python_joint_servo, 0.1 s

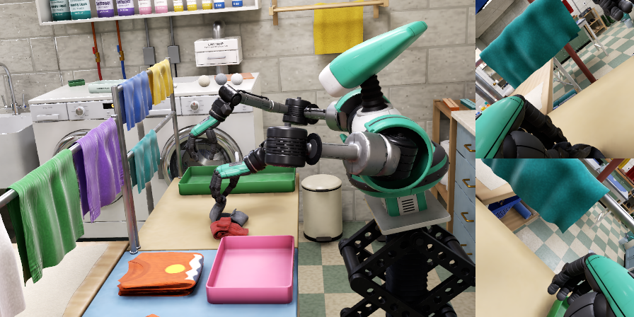R joints 92 52 -63 102 65 -83 40, 587 -200 160, 0 1 -100, 100 10 0, 33, tips 15 23 124, 21 71 125, 4 71 125, -13 71 121, -27 73 109. L joints 117 25 -109 119 37 -81 105, 527 -10 87, 38 0 -93, -93 0 -38, 0, tips 16 -39 125, 23 -53 126, 5 -50 127, -12 -47 121, -28 -49 109. Torso joints 200. Base. Camera 369 1550 675, 6 -96 -29, -100 -4 -8
right.servo_j([1.599, 0.914, -1.094, 1.788, 1.134, -1.444, 0.699])
right.gripper.move(0.033)
right.move_thumb(0.015, 0.023, 0.124)
right.move_index(0.021, 0.071, 0.125)
right.move_middle(0.004, 0.071, 0.125)
right.move_ring(-0.013, 0.071, 0.121)
right.move_little(-0.027, 0.073, 0.109)
left.servo_j([2.037, 0.434, -1.905, 2.075, 0.651, -1.422, 1.837])
left.gripper.move(0.000)
left.move_thumb(0.016, -0.039, 0.125)
left.move_index(0.023, -0.053, 0.126)
left.move_middle(0.005, -0.050, 0.127)
left.move_ring(-0.012, -0.047, 0.121)
left.move_little(-0.028, -0.049, 0.109)
torso.move(0.200)
base.move(0.000, 0.000, 0.000)

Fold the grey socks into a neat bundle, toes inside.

right.servo_j([1.598, 0.914, -1.095, 1.788, 1.133, -1.444, 0.699])
right.move_middle(0.004, 0.072, 0.125)
right.move_little(-0.028, 0.073, 0.109)
left.servo_j([2.043, 0.482, -1.964, 2.174, 0.516, -1.394, 1.882])
left.move_thumb(0.017, -0.064, 0.115)
left.move_index(0.020, -0.040, 0.121)
left.move_middle(0.005, -0.041, 0.122)
